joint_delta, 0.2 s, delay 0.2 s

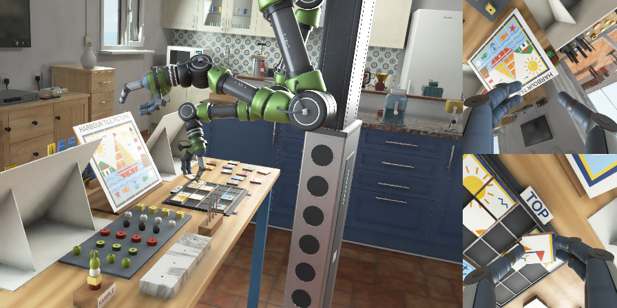R joints -15 4 76 25 -107 40, 413 -87 60, 8 1 -100, 91 -41 7, 45, tips 0 -31 145, 12 30 146, -12 31 146. L joints -4 -35 141 -51 -46 -89, 433 264 366, 75 -3 -66, 39 82 42, 53, tips 0 36 145, 12 -35 147, -12 -34 146. Torso joints 813. Base. Camera -377 1320 588, 40 -88 -26, -90 -43 9

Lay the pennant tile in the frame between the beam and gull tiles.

R380539427367473292485t500504499i500497499m500497499 L500500500500500500501t500500500i500499499m500500500 B500500500
